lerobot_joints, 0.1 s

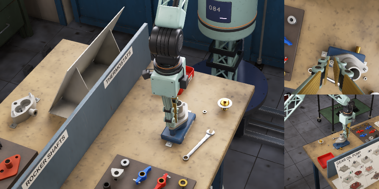R joints -7 52 83 0 45 -89, 929 113 101, 0 0 -100, -99 -11 0, 12. Torso joints 165. Camera 1946 618 1296, -63 -38 -68, -44 89 -9
{"j1.pos": -7.1, "j2.pos": 52.0, "j3.pos": 82.5, "j4.pos": 0.1, "j5.pos": 45.5, "j6.pos": -89.2, "grip.pos": 7, "t1.pos": 164.6}

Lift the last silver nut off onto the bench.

{"j1.pos": -7.1, "j2.pos": 51.9, "j3.pos": 82.5, "j4.pos": 0.1, "j5.pos": 45.6, "j6.pos": -110.2, "grip.pos": 4, "t1.pos": 164.6}
